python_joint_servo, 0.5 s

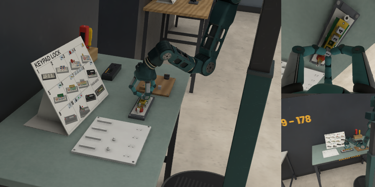R joints -55 9 109 -30 -91 -137, 341 281 52, -1 -1 -100, -100 -7 1, 15, tips 0 -15 136, 14 8 135, -14 8 136. Torso joints 725. Base. Camera -101 1746 744, 27 -87 -40, -94 -33 9
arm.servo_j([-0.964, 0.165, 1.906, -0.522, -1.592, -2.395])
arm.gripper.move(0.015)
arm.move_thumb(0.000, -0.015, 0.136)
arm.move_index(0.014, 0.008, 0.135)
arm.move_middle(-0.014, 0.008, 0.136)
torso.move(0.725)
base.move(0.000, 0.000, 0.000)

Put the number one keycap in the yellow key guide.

arm.servo_j([-0.960, 0.161, 1.865, -0.513, -1.560, -2.377])
arm.gripper.move(0.000)
arm.move_thumb(0.000, -0.014, 0.135)
arm.move_index(0.011, 0.007, 0.133)
arm.move_middle(-0.010, 0.006, 0.134)
